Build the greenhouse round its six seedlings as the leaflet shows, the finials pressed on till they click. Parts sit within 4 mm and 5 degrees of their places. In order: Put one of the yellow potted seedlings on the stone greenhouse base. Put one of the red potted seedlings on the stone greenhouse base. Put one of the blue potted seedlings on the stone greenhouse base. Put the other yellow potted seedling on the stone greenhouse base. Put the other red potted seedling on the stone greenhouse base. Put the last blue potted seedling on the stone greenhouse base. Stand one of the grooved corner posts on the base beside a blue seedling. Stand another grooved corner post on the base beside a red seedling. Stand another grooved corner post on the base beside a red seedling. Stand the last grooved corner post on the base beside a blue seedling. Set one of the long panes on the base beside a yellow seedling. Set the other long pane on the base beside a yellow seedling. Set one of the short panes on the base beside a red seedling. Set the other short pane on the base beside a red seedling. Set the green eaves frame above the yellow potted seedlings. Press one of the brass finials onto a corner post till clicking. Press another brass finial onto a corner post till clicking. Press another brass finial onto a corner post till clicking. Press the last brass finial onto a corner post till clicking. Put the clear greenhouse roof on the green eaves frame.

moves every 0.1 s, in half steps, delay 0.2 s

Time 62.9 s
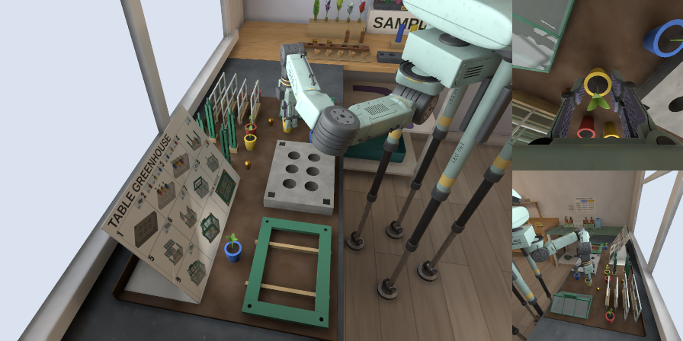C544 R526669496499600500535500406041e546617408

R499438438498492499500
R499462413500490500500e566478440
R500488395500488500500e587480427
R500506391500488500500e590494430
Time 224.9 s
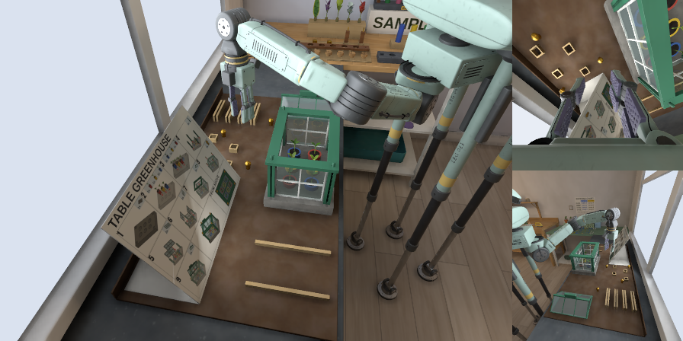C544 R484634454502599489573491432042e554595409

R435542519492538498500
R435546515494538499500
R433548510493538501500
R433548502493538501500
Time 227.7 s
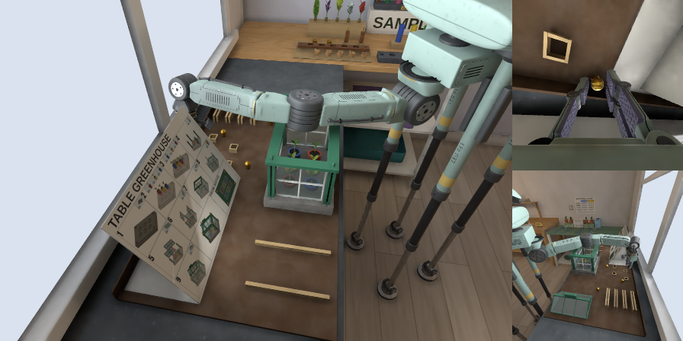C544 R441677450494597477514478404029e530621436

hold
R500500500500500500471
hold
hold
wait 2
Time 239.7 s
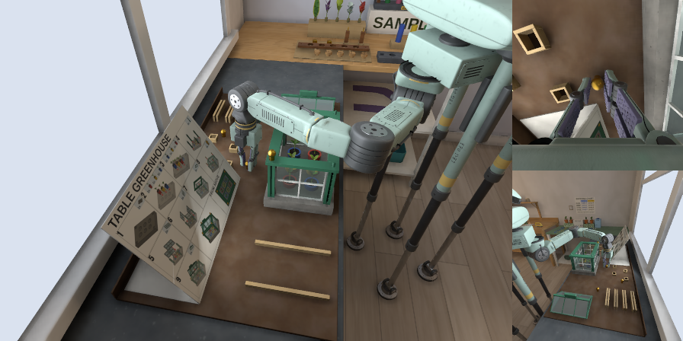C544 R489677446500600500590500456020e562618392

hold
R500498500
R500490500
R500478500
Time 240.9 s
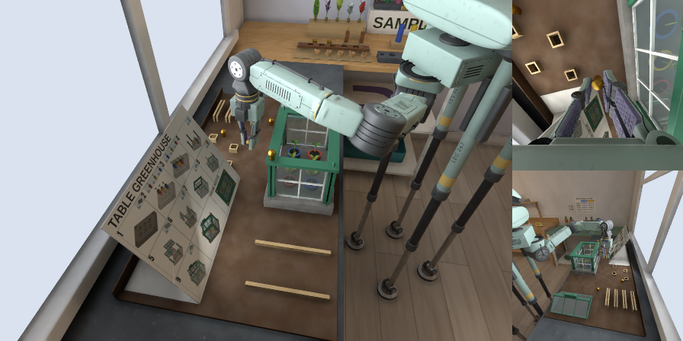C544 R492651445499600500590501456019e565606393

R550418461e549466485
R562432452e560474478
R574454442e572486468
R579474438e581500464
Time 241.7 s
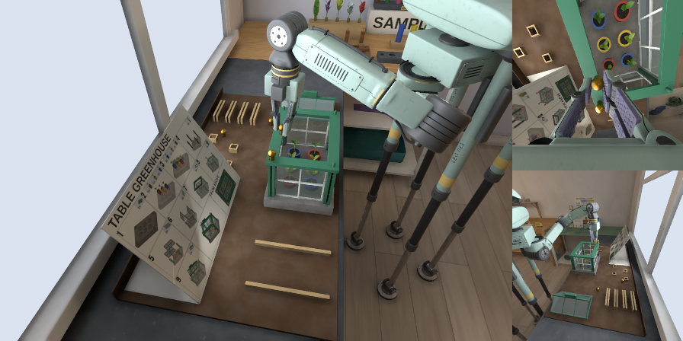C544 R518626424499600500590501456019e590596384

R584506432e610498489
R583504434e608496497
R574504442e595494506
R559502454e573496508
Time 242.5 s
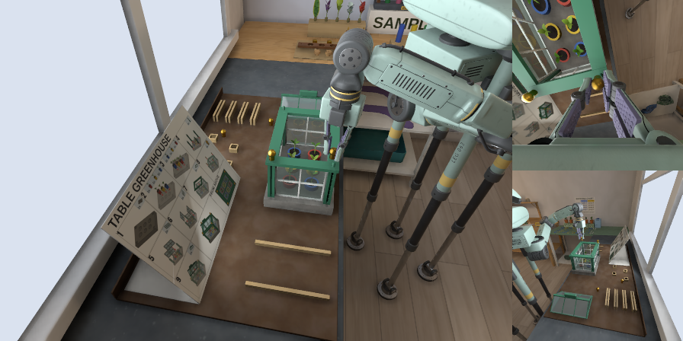C544 R546627402499600500590501456019e628598380

hold
hold
R498504499
R498510499
R498512499
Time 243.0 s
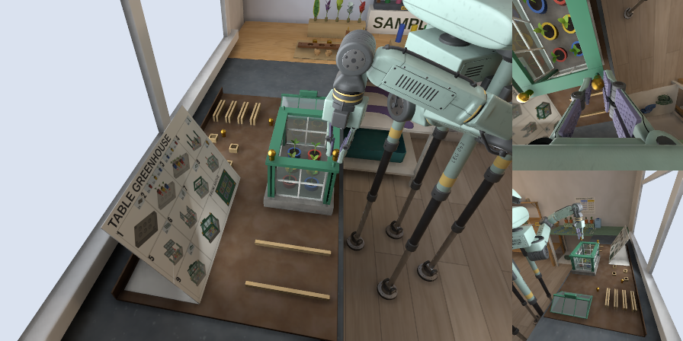C544 R547628401500600500590500456019e629599380

R498512499
R500512500
R500512500
R500512500
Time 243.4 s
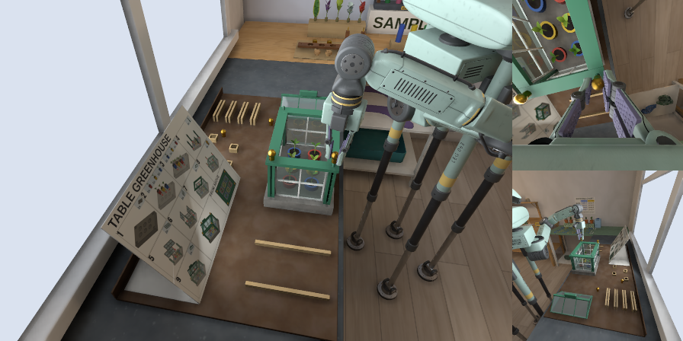C544 R547630401500600500590500456019e629600380

R500510500
R500506500
hold
hold
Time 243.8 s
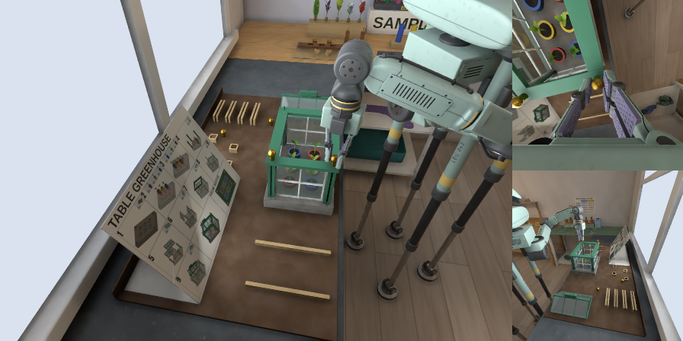C544 R547632401500600500590500456019e629601379

R500504500
R500510500
R500514500
R500516500
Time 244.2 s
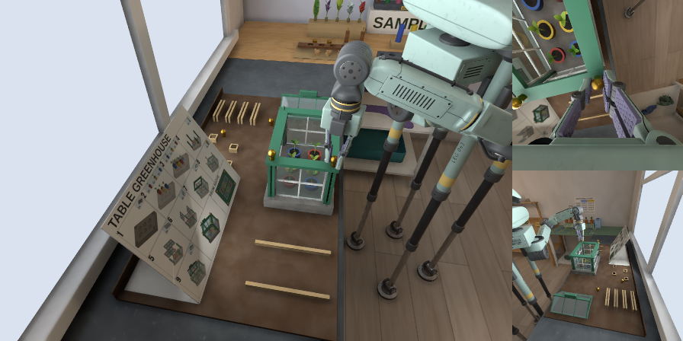C544 R547633401500600500590500456019e629602379

R498518499
hold
R498512499
R500508500
R500504500
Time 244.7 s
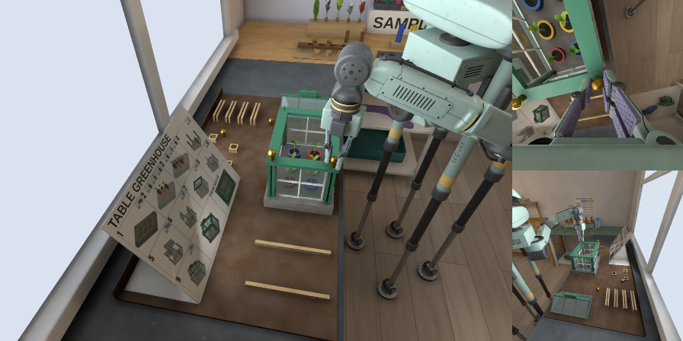C544 R547633401499600500590501456018e630602379

R500498500
R500494500
R500492500
hold
hold
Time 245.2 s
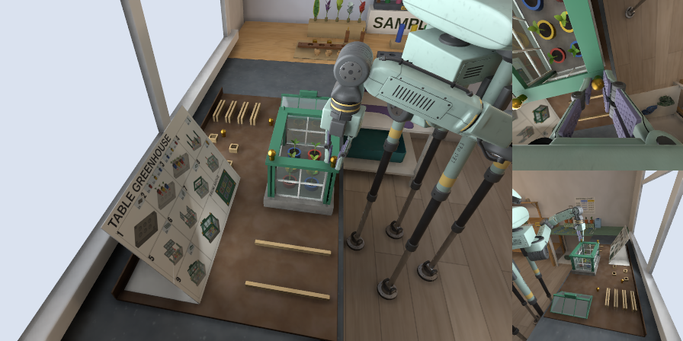C544 R547633401499600500590501456018e629602379

hold
R501500498
R501502498
R500506500
R500506500
hold
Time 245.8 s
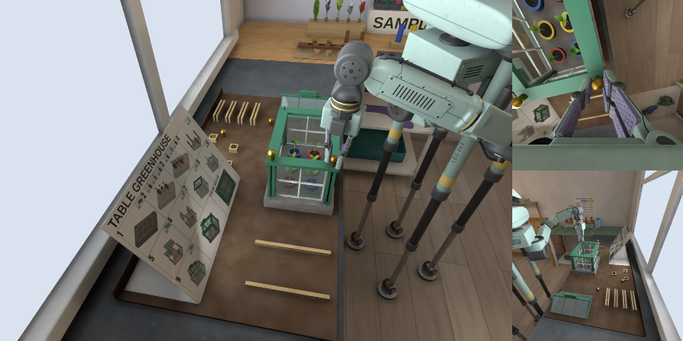C544 R547633401499600500590501456018e629602379

hold
R500502500499500497517
hold
hold
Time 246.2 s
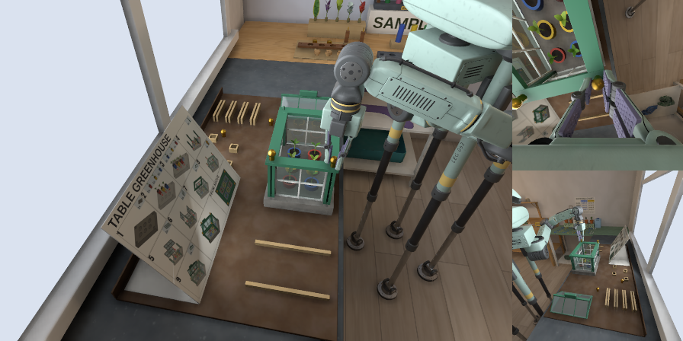C544 R547633401499600500590501456018e629602379

hold
hold
hold
R500494500
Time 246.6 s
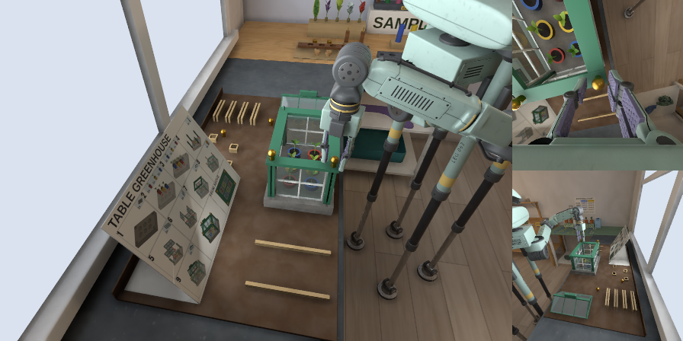C544 R547634401500600500590500456036e629602379

R500484500
R497468501e498478508
R493450505
R476444514
R453456529500502500500
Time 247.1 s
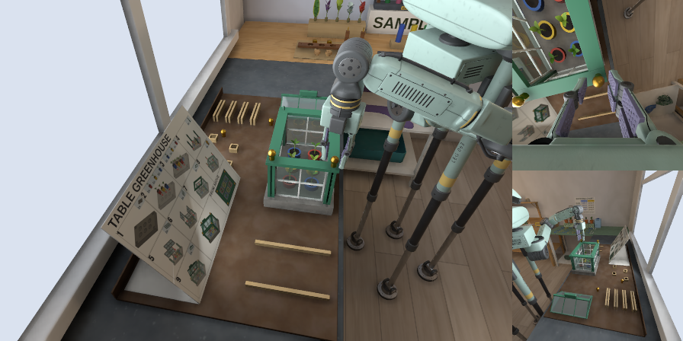C544 R546630401500600500590500456036e628600379

R432478543500506500500
R416502555500506500500e415476511
R410518561499506502500e411482513
R408524566499506502500e407488516
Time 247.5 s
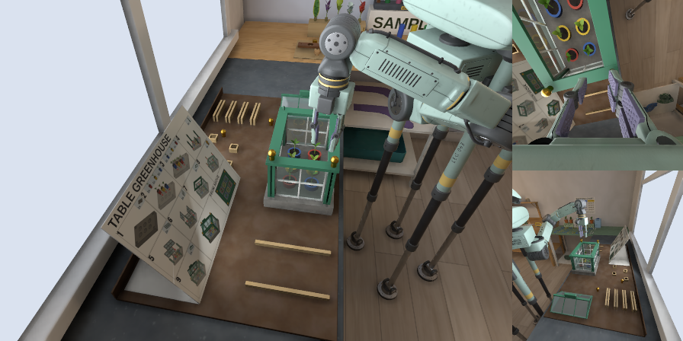C544 R538621407501600500589500454036e618593382

R411528568501508503500e406494518
R416528568501508503500e411496522
R415528573501508503500
R418528576499506502500
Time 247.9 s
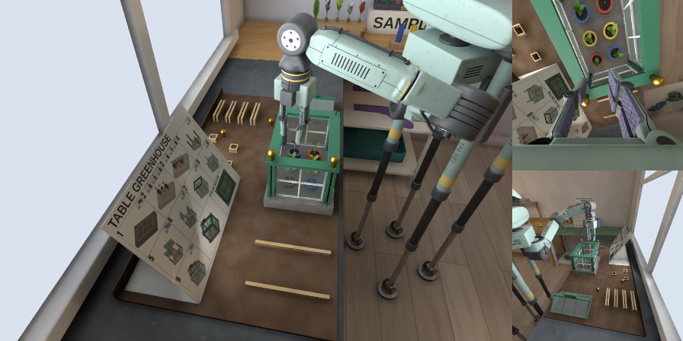C544 R521625418501600500587499451036e598590385

R422528578499506502500e399528532
R423526579501506503500e401534535
R426528583502506501500e407524545
R429528585502506501500e417512553
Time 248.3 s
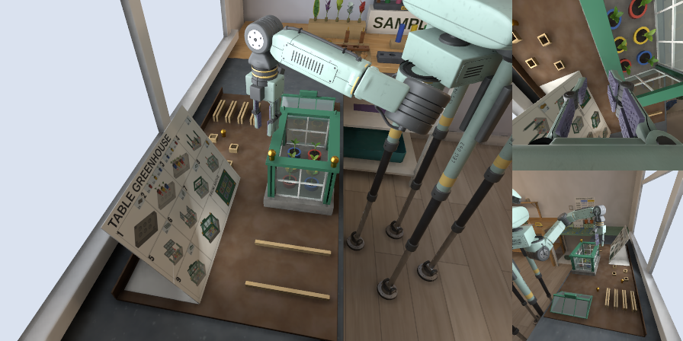C544 R502631436501600499584499446036e578592392

R429528589501508503500e420512559
R435528587499508502500e427512563
R438530589499506502500e432514568
R438532594501506503500e434518571
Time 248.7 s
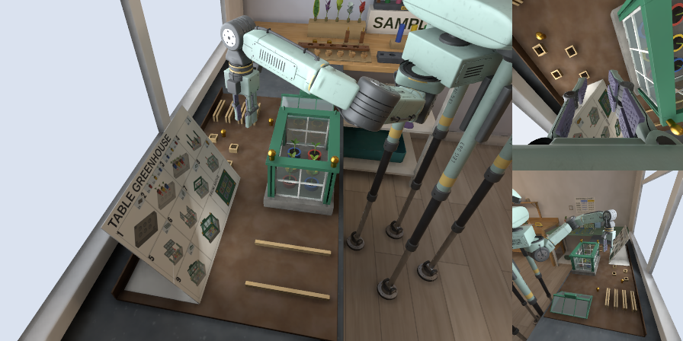C544 R487637454501600500581499442036e559596403

R443538594501506503500e438522573
R447546590501506503500e442524573
R454558585501506503500
R460572574501506503500
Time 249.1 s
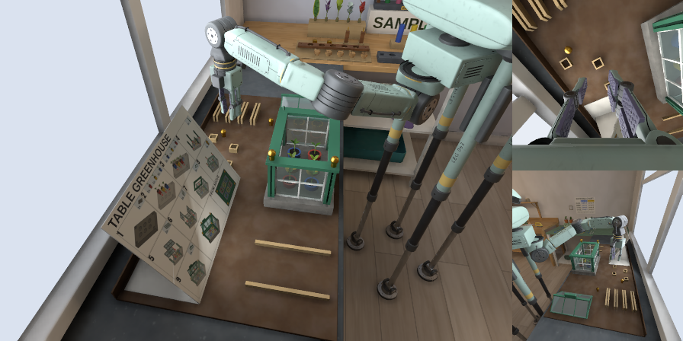C544 R474643473501600500579499438036e545599419

R471578557
R483578536502502501500
R491564518e490526506
R496546507
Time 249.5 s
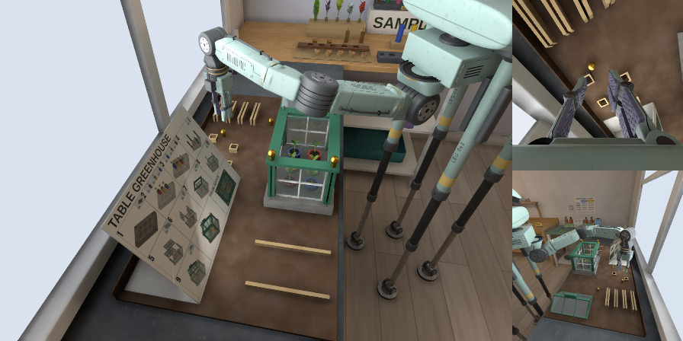C544 R467655488500600500576500435036e535607432

R499524502
hold
hold
hold
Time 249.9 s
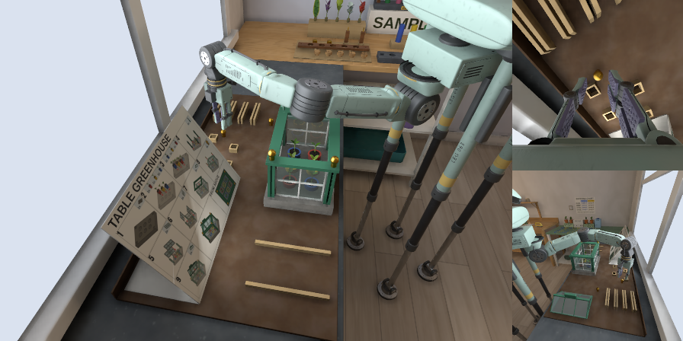C544 R465667492500600500576500435036e534611432

R500508500500502500504
R500516500
R498524499
R499528497497500501500
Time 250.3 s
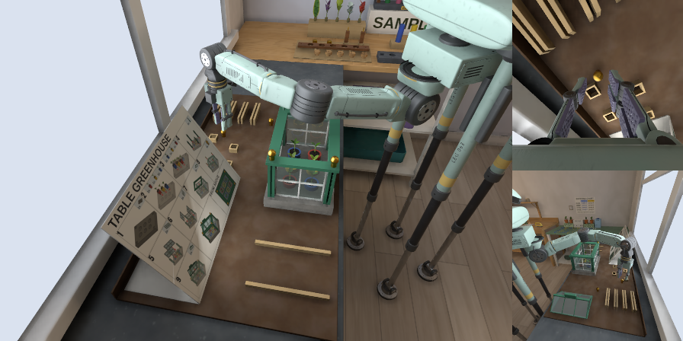C544 R465668491500600500575500434039e534612432

R501530498
R502528501500500500500
R500524500
R500518500
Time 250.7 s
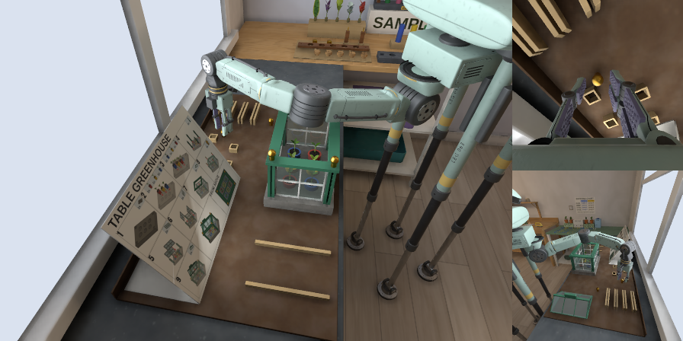C544 R465674491500600499575500434040e533614432

R500510500
hold
hold
R500500500500500500460
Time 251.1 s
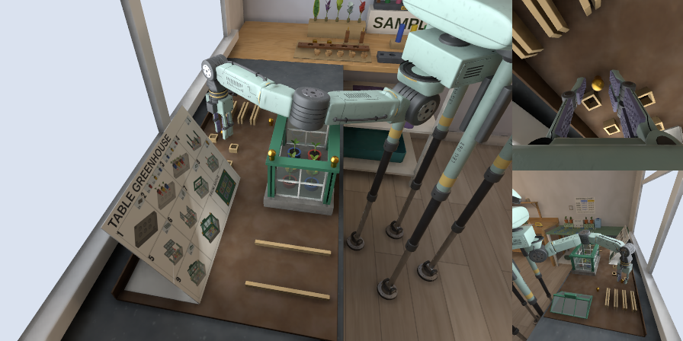C544 R465677491500600500575500434040e533617431

hold
hold
hold
hold
hold
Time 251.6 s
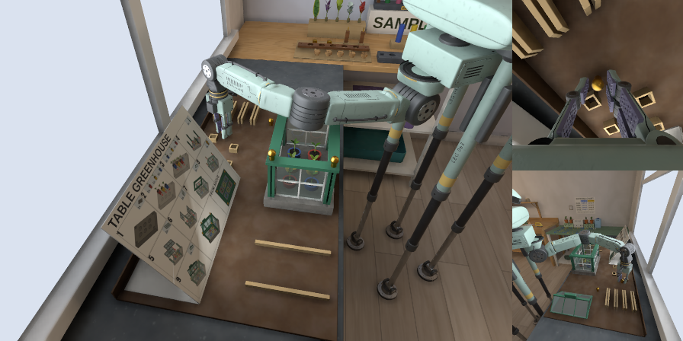C544 R465677491500600500575500434026e533617431

hold
hold
R500498500
R500490500
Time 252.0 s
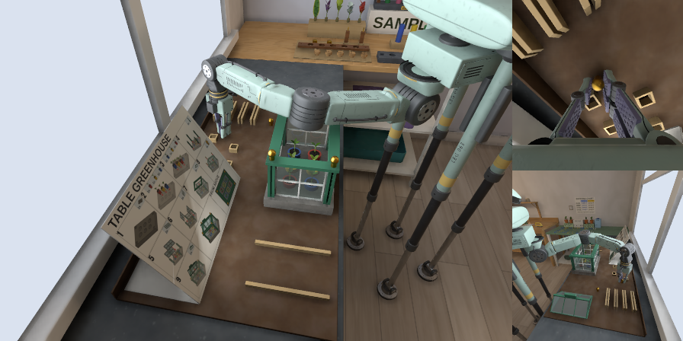C544 R465677491500600500575500434019e533617431

R503480499
R506462497e505474498
R513444493
R527424487
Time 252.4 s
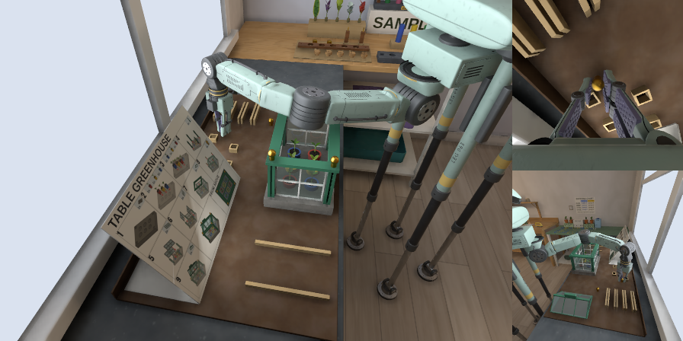C544 R466675491500600500575500434019e533616431

R541418483
R555416478e534450462
R563422472e541448458
R571424470
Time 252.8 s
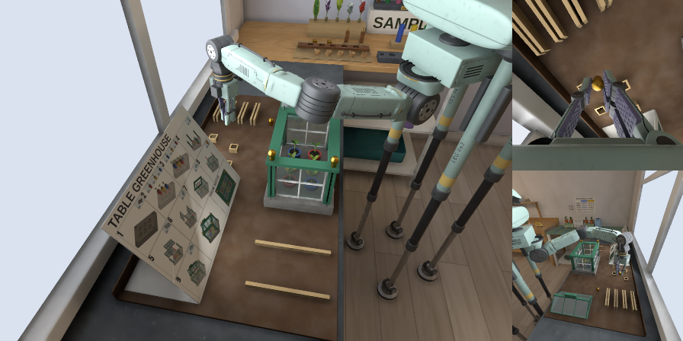C544 R472659488499600500575501434019e537608427

R574430467
R577434467
R580438466
R580442466e556466455
